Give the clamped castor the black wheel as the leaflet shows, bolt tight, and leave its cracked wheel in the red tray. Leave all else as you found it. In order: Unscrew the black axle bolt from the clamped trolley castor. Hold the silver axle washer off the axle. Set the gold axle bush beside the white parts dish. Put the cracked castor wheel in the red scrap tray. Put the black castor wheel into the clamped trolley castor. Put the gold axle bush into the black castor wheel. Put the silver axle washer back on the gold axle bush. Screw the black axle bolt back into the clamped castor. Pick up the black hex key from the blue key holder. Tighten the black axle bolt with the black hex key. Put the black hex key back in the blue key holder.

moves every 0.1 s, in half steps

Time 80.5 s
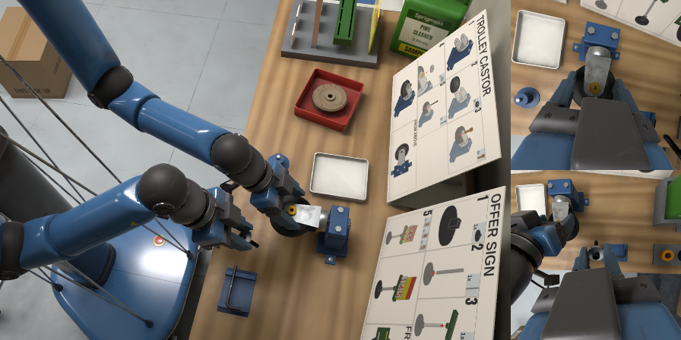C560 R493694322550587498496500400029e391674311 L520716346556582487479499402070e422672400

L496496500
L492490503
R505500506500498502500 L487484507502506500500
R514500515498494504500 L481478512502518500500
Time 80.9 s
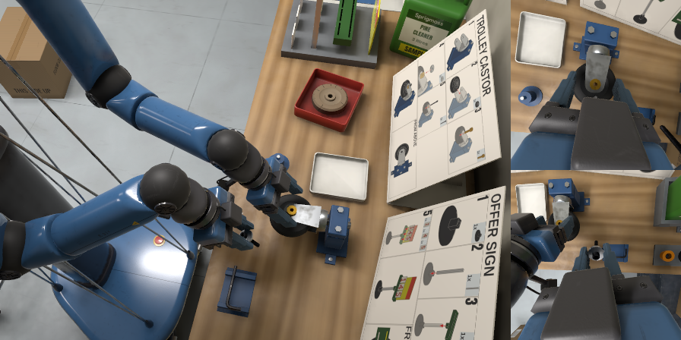C560 R494694323549587499497500400029e392674311 L518713347556582486476500403070e421672401

R529502529497490510500 L478480522502532502500
R547508545498484518500 L479486534502548502500
R563510562497478526500 L482494540502560504500
R571510569495476533500 L484498542502568504500
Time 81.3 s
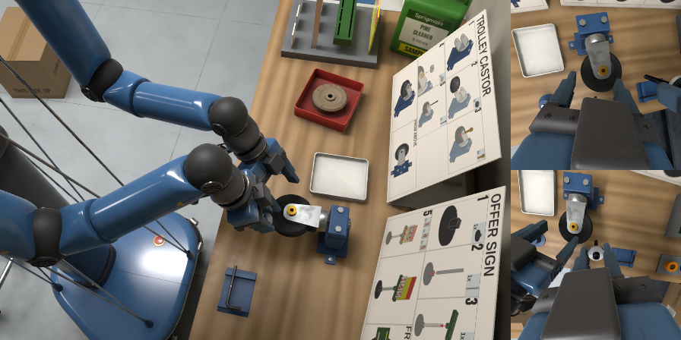C560 R505696334535594502511498401029e408670315 L513710354545583467441500419070e416674407

R567510565496476539500 L484500540502566504500
R554510555496480539500 L484500536502558502500
R541510544496484537500 L485498530502550502500
R525514530495488529500 L488498523502536502500
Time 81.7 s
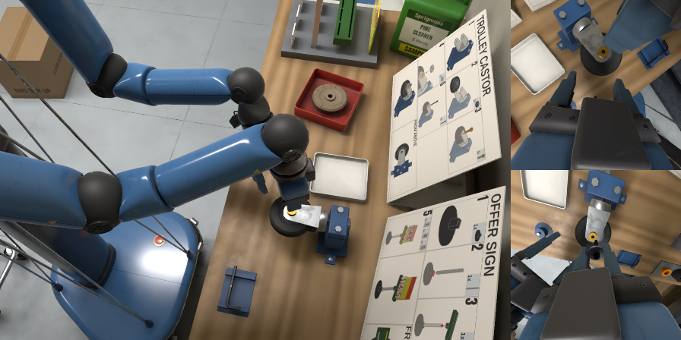C560 R517699345506600501525500403029e434654324 L510710362526584453413499450070e418674410

R514514517496492521500 L493498515502522500500
R505514508 L495500507502510500500
R500510502
hold
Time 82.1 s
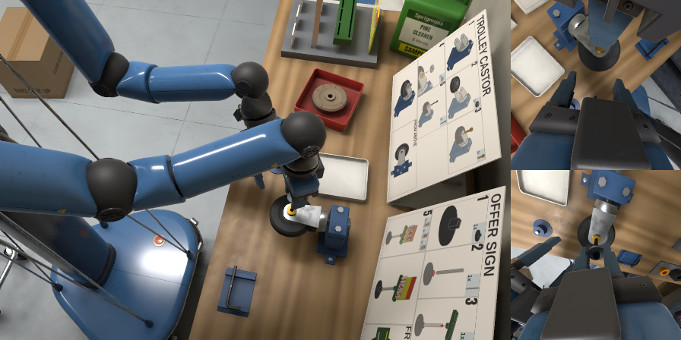C560 R518702347500600500528500404029e441648326 L509710363523585452410500456070e419673410

hold
hold
hold
R500502500
R498504500
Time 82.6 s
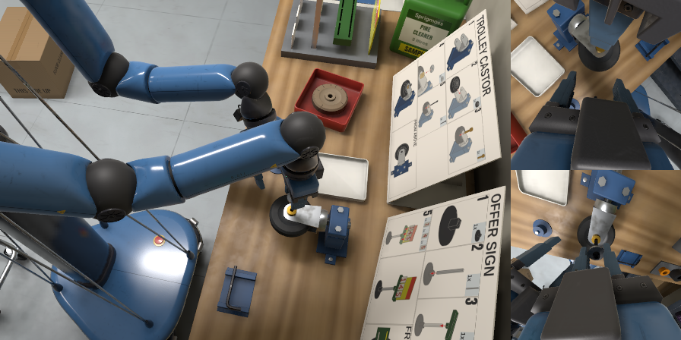C560 R518702347500600500528500404029e441648326 L509710363523585452410500456070e419673410

R498508498
R498512498502500500500
R498518498
R500524500
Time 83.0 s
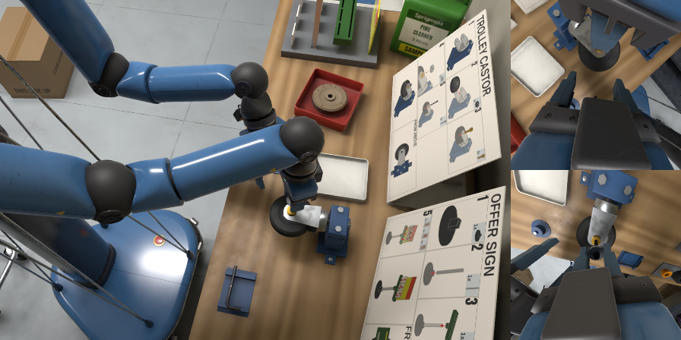C560 R518705347500600501528501404029e440649325 L509710363523585452410500456070e419673410

R500530500500500498500
R500534500
R500536500
R500532500
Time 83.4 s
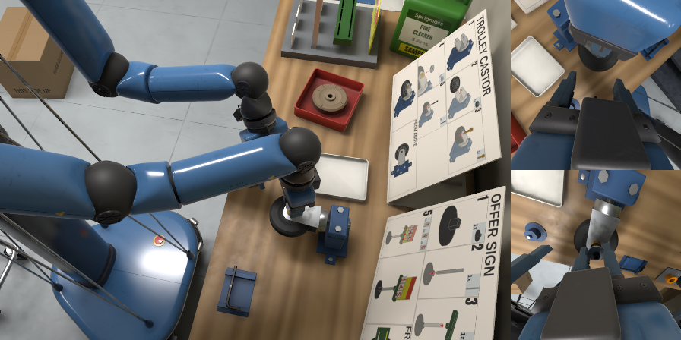C560 R518712347501600501528501404029e440649326 L509710363523585452410500456070e419673410

R500524500
R500516500
hold
hold
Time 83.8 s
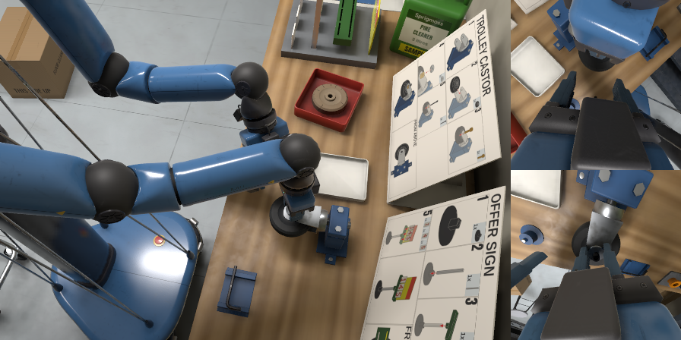C560 R518716347501600501528501404029e441648326 L509710363523585452410500456070e419673410

hold
R500500500500500500513
hold
hold
hold
